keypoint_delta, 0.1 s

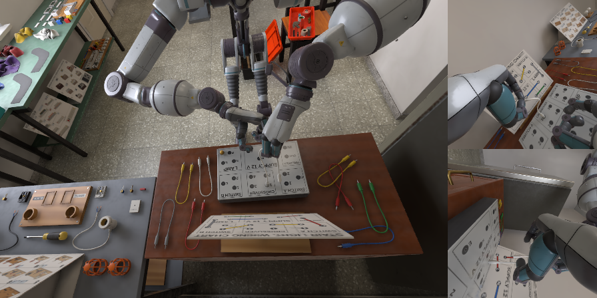R 27 641 357, 21 38 -90, 97 -23 13, 29, tips 24 23 136, 25 91 135, 9 54 92. L 59 552 293, -8 98 -17, 47 18 86, 0, tips 24 -48 134, 28 -64 136, 9 -56 79. Base. Camera 799, -14 86 49, 99 16 0

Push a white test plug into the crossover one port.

R500497505504495499495496498t501501498i500500500m500500500 L502502509501499501501500501t501491495i502509494m500500499 B500500500
